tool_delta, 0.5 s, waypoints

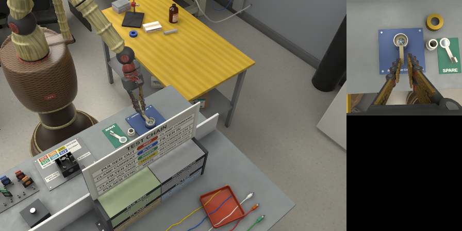R -114 1187 1001, 23 92 -32, -79 -2 -61, 16. Base. Camera 1261, 3 78 63, 100 -4 0

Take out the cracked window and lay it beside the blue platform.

R498493499501503501500 B500500500
